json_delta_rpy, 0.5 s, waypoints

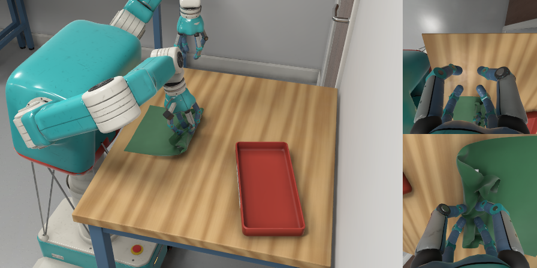R 388 -57 27, 24 2 -97, -73 67 -17, 24, tips 0 -17 123, 21 0 124, 0 20 124, -18 0 122. L 310 211 110, 1 0 -100, 66 75 1, 41, tips 0 27 123, 27 0 123, 0 -27 123, -27 0 123. Camera 730 -1033 856, -23 74 -64, 95 30 1

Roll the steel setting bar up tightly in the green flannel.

{"right": {"position": {"x": -5.6, "y": -0.7, "z": -5.2}, "rotation": {"roll": 2.3, "pitch": -30.5, "yaw": -0.2}, "grip": 0.07, "thumb": {"thumb_x": 0.0, "thumb_y": 13.7, "thumb_z": -6.7}, "index": {"index_x": -21.5, "index_y": 0.0, "index_z": -10.9}, "middle": {"middle_x": 0.0, "middle_y": -22.3, "middle_z": -11.7}, "ring": {"ring_x": 17.7, "ring_y": 0.0, "ring_z": -9.1}}, "left": {"position": {"x": 0.7, "y": 0.2, "z": -0.2}, "thumb": {"thumb_x": 0.0, "thumb_y": -0.2, "thumb_z": 0.0}, "index": {"index_x": 0.2, "index_y": 0.0, "index_z": 0.1}, "middle": {"middle_x": 0.0, "middle_y": 0.2, "middle_z": -0.1}, "ring": {"ring_x": -0.9, "ring_y": 0.0, "ring_z": 0.5}}}
